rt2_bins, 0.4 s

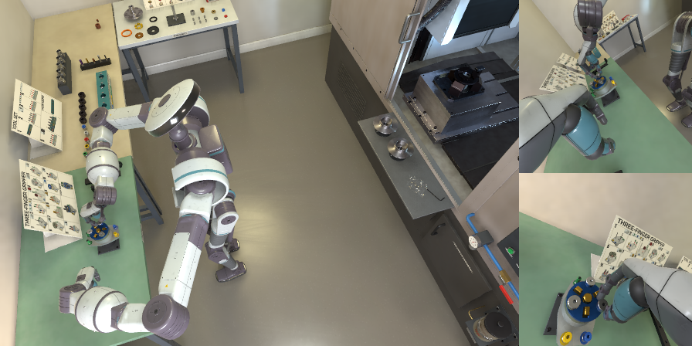R 534 -6 157, 0 1 -100, 94 -35 -1, 0, tips 8 43 154, 37 70 155, 9 55 86. L 542 327 194, 1 0 -100, -6 100 0, 19, tips 22 -31 153, 23 -85 155, 9 -55 93. Base. Camera -76 993 1805, -11 -52 -84, -96 28 -5

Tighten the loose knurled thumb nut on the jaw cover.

0 128 128 128 128 128 128 255 133 126 127 123 130 128 128 128 129 128 128 128 128 128 128 214 128 128 128 128 128 128 128 128 128 128 128 128
